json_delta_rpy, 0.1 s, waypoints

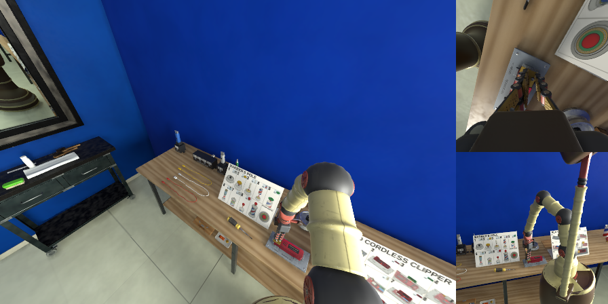R 463 -191 69, -1 0 -100, 96 -29 -1, 14. Base. Camera 63 175 1013, 80 -13 -59, -16 -99 0

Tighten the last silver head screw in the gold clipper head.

{"arm": {"position": {"x": -0.1, "y": 0.3, "z": 0.8}, "rotation": {"roll": 0.0, "pitch": -0.1, "yaw": -0.4}, "grip": 0.00}, "base": {"forward": 0.2, "left": 0.4, "turn_left": 0.0}}
